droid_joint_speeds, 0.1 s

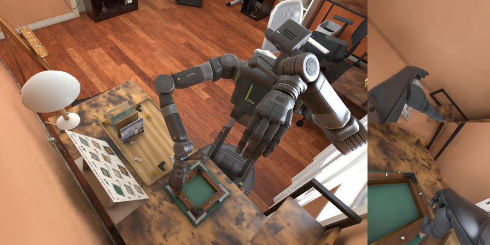R joints 81 39 -108 95 46 -39 57, 527 -127 68, 0 2 -100, 91 40 1, 14, tips 18 26 107, 17 68 108, 7 43 74, -10 40 66, -21 39 60. L joints 124 13 -66 72 49 -88 51, 569 38 710, 59 0 -81, -81 0 -59, 96, tips 15 12 123, 21 -106 124, 4 -106 125, -13 -107 122, -28 -104 102. Torso joints 321. Base. Camera 893 35 1145, -53 -27 -81, -56 82 8

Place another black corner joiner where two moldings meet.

[0.31, 0.27, -0.44, 0.00, 0.91, 0.64, -1.36, 0.85, 0.000, 0.000, 0.000, 0.000, 0.000, 0.000, 0.000, 0.000, 0.000, 0.000, 0.000, 0.000, 0.000, 0.000, 0.000, 0.00, 0.00, 0.00, 0.00, 0.00, 0.00, 0.00, 0.00, 0.000, 0.000, 0.000, 0.000, 0.000, 0.000, 0.000, 0.000, 0.000, 0.000, 0.000, 0.000, 0.000, 0.000, 0.000, 0.000, 0.000, 0.000, 0.00]
